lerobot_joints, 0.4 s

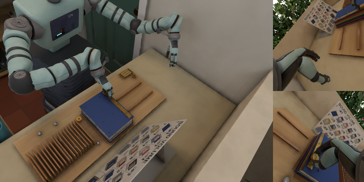R joints 87 55 -71 118 87 -112 134, 525 -128 99, 0 0 -100, 96 -26 0, 16, tips 12 23 104, 19 53 104, 6 52 105. L joints 70 32 0 70 89 -116 13, 667 227 168, 0 0 -100, -73 68 0, 60, tips 13 -3 104, 18 -76 105, 4 -76 105. Torso joints 180. Base. Camera 913 -549 858, -30 55 -78, 81 58 10
{"right_j1.pos": 87.2, "right_j2.pos": 54.9, "right_j3.pos": -71.5, "right_j4.pos": 118.0, "right_j5.pos": 86.6, "right_j6.pos": -111.9, "right_j7.pos": 133.7, "right_grip.pos": 20, "right_thumb_x.pos": 11.8, "right_thumb_y.pos": 23.0, "right_thumb_z.pos": 104.1, "right_index_x.pos": 19.4, "right_index_y.pos": 52.6, "right_index_z.pos": 104.5, "right_middle_x.pos": 6.2, "right_middle_y.pos": 51.5, "right_middle_z.pos": 104.8, "left_j1.pos": 69.8, "left_j2.pos": 31.6, "left_j3.pos": 0.5, "left_j4.pos": 69.5, "left_j5.pos": 88.8, "left_j6.pos": -116.5, "left_j7.pos": 13.0, "left_grip.pos": 74, "left_thumb_x.pos": 13.0, "left_thumb_y.pos": -3.2, "left_thumb_z.pos": 104.2, "left_index_x.pos": 17.8, "left_index_y.pos": -75.6, "left_index_z.pos": 105.3, "left_middle_x.pos": 3.5, "left_middle_y.pos": -75.9, "left_middle_z.pos": 105.4, "t1.pos": 180.5, "forward.pos": 0.0, "left.pos": 0.0, "turn_left.pos": 0.0}

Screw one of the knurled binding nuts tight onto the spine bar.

{"right_j1.pos": 87.1, "right_j2.pos": 55.0, "right_j3.pos": -71.3, "right_j4.pos": 118.0, "right_j5.pos": 86.5, "right_j6.pos": -111.6, "right_j7.pos": 133.3, "right_grip.pos": 26, "right_thumb_x.pos": 11.8, "right_thumb_y.pos": 20.0, "right_thumb_z.pos": 104.4, "right_index_x.pos": 19.6, "right_index_y.pos": 55.8, "right_index_z.pos": 104.8, "right_middle_x.pos": 6.4, "right_middle_y.pos": 54.6, "right_middle_z.pos": 105.2, "left_j1.pos": 69.8, "left_j2.pos": 31.7, "left_j3.pos": 0.5, "left_j4.pos": 69.5, "left_j5.pos": 88.8, "left_j6.pos": -116.5, "left_j7.pos": 13.0, "left_grip.pos": 74, "left_thumb_x.pos": 13.2, "left_thumb_y.pos": -3.8, "left_thumb_z.pos": 104.2, "left_index_x.pos": 17.7, "left_index_y.pos": -75.9, "left_index_z.pos": 105.2, "left_middle_x.pos": 3.6, "left_middle_y.pos": -76.0, "left_middle_z.pos": 105.4, "t1.pos": 180.5, "forward.pos": 0.1, "left.pos": 0.1, "turn_left.pos": 0.0}
